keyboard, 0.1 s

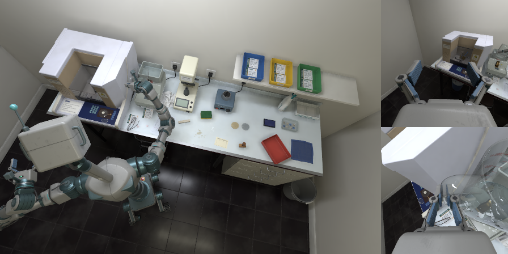R -382 1160 807, -72 54 44, 65 29 70, 8. L -746 961 236, -30 7 95, 95 3 30, 96. Base. Camera 1496, 5 92 39, 100 -5 0

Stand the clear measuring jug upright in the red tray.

R> a2 f10 s11 i2 l2 x8
